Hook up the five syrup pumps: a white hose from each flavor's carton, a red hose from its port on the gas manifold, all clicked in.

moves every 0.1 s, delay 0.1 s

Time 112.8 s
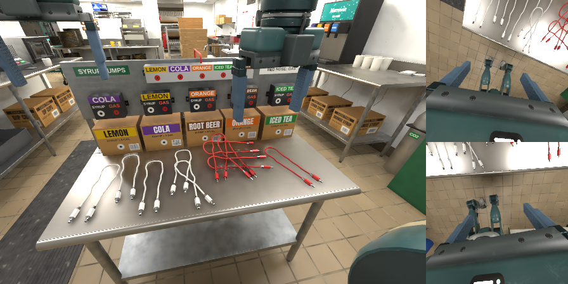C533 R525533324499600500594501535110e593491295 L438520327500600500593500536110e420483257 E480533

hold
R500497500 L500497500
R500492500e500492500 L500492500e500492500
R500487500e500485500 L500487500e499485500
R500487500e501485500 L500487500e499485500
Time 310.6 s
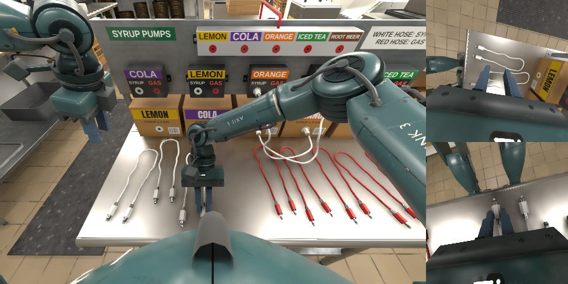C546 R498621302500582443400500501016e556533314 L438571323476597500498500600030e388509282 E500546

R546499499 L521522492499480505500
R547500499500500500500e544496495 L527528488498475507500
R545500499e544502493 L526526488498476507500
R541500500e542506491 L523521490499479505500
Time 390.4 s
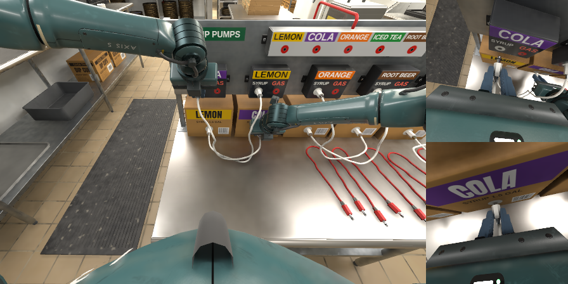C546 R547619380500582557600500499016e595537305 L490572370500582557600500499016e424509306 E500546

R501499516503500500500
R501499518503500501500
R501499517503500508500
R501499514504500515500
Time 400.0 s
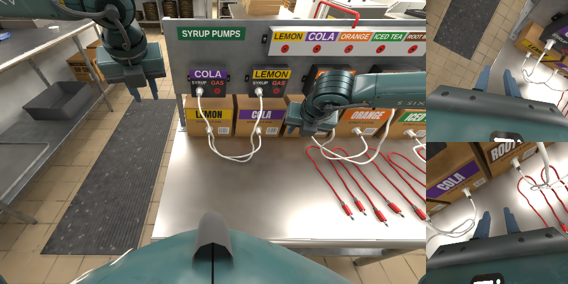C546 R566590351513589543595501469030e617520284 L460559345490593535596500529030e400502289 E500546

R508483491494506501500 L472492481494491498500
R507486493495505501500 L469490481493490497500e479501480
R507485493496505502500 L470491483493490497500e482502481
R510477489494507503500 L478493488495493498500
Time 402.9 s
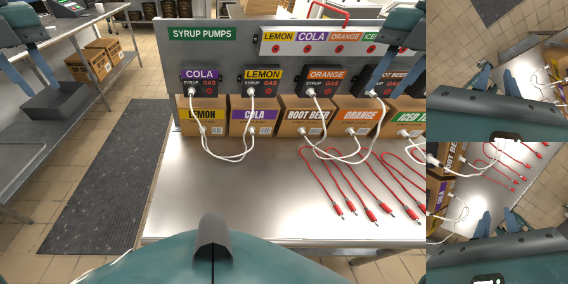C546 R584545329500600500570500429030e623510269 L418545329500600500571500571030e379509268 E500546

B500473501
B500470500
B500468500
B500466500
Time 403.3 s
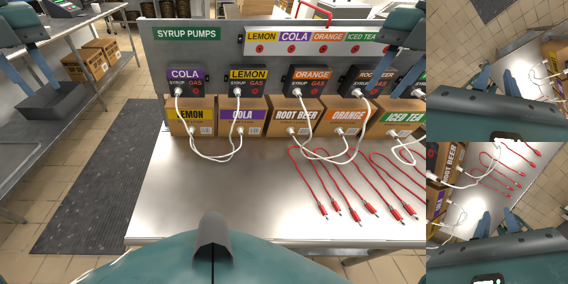C546 R584545329500600500570500429030e621510269 L418545329500600500571500571030e377509268 E500546

B500464501
B499463501
B499462500
B500461500
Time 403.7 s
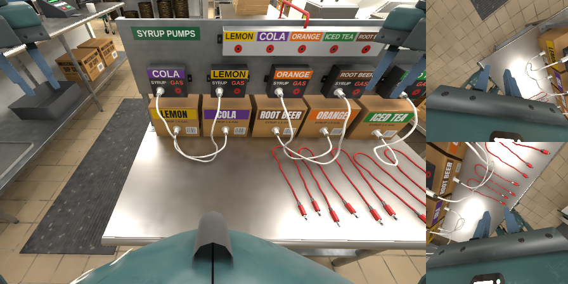C546 R584545329500600500570500429030e621510269 L418545329500600500571500571030e377509268 E500546

B500462500
B500462501
B500463501
B500463500
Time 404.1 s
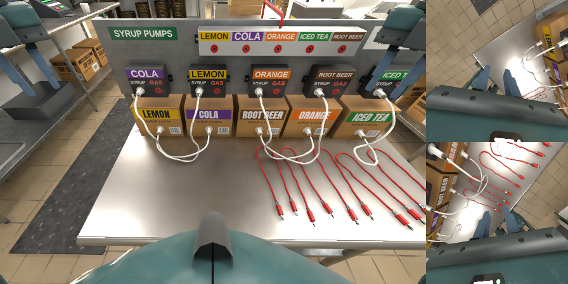C546 R584545329500600500570500429030e621510268 L418545329500600500571500571030e377509268 E500546

B500465500
B500466500
B500468501
B500470501
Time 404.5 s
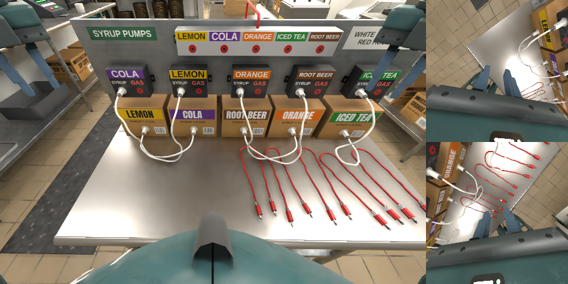C546 R584545329500600500570500429030e623510269 L418545329500600500571500571030e379509268 E500546

B500473500
B500477500
B500479500
B500483500
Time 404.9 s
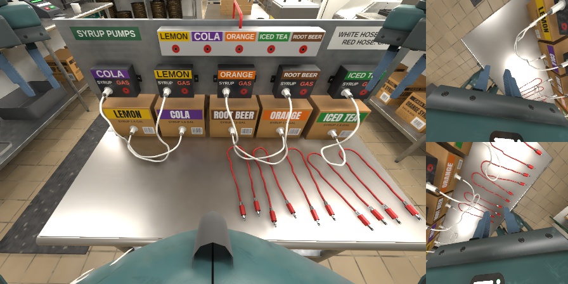C546 R584545329500600500570500429030e623510269 L418545329500600500571500571030e379509268 E500546

B500486500
B500490500
B500493500
hold
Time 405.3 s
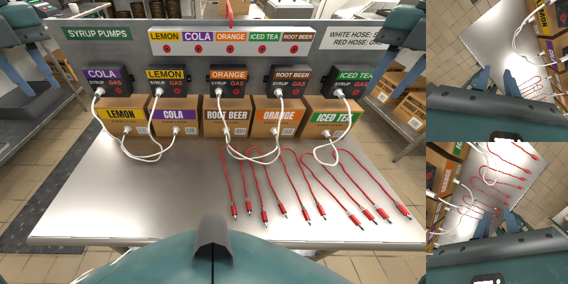C546 R584545329500600500570500429030e623510269 L418545329500600500571500571030e379509268 E500546

hold
hold
L504503498500497500500
L511506496500494500500
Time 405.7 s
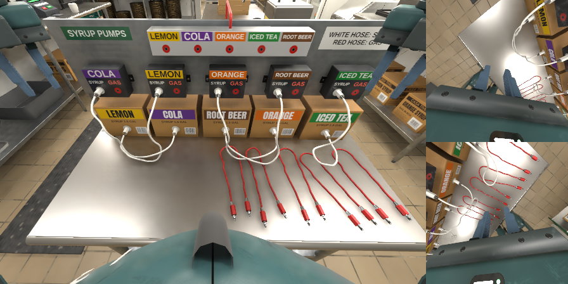C546 R584545329500600500570500429030e623510269 L418545329500600500570500572030e379509268 E500546

L521511492499489499500
L530515488499484498500
L540520485499478498500
L548525483499473497500e509492509
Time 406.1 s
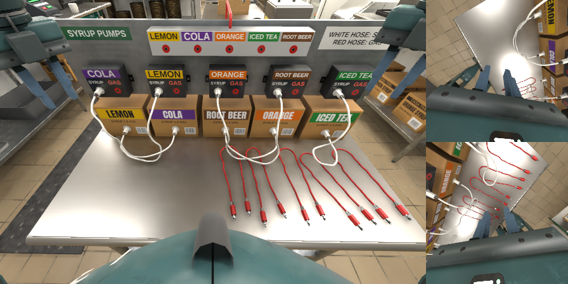C546 R584545329500600500570500429030e623510269 L429550325502600499555500584030e380509269 E500546

L550527482499471497500
L551527481500471498500
L548526483500472499500
L542522486500474499500e522485518
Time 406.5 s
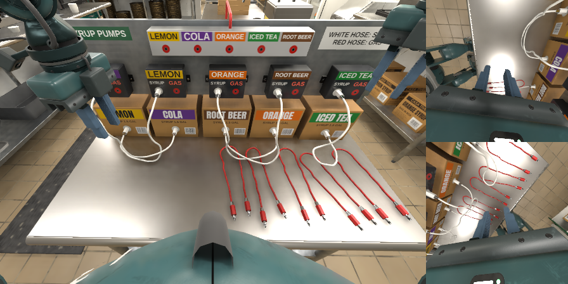C546 R584545329500600500570500429030e623510269 L453563316504600500510500599030e387504276 E500546

L532517490500480500500
L522513493500486500500
L515509496500490500500
L511506498500492500500
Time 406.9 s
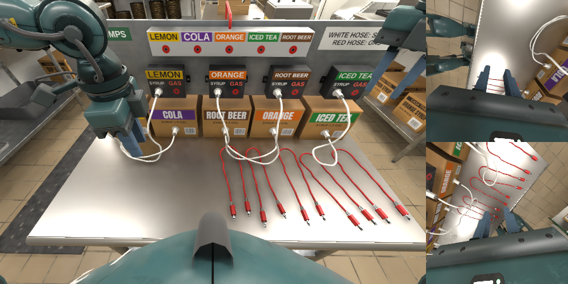C546 R584545329500600500570500429030e623511269 L463569313504600500488500599030e393500281 E500546

L515509496500490501500
L524514494499485503500
L533520492498477505500e543486522
L538524491498473505500e553487524
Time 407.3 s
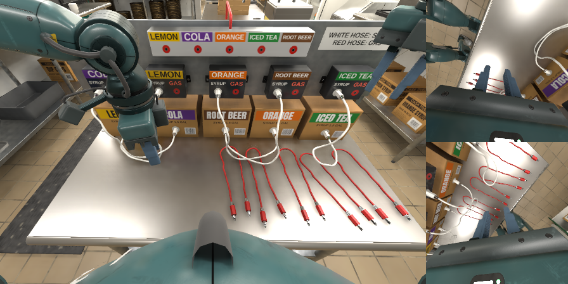C546 R584545329500600500570500429030e623510269 L473575310499600499464501593030e407495289 E500546

L536524492498473506500e553492523
L530520493497477505500e546498519
L521514496497484503500
L513508498498490502500
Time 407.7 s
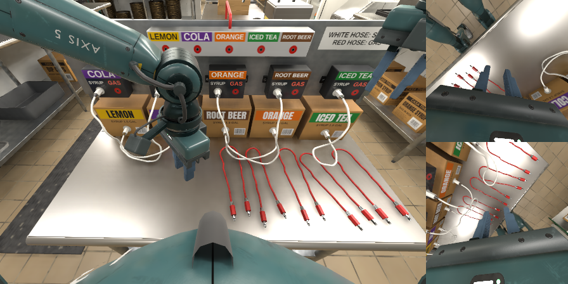C546 R584545329500600500570500429030e623511269 L486584307492599493435500576030e426494297 E500546

L511507499498491502500
L513509498497489503500
L521515498494482504500
L528521497491475506500
